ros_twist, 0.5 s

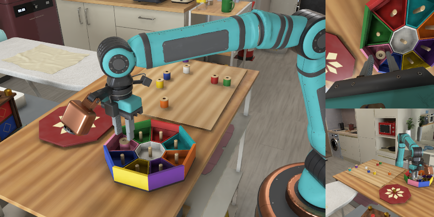R 671 485 69, 0 0 -100, -96 27 0, 36. Base. Camera 288 1107 579, 34 -79 -52, -93 -38 -2

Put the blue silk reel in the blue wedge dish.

twist: {linear: {x: 0.033, y: -0.255, z: 0.029}, angular: {x: 0.00, y: 0.00, z: 0.00}}
gripper: {position: 0.043}
cmd_vel: {linear: {x: 0.000, y: 0.000}, angular: {z: 0.000}}
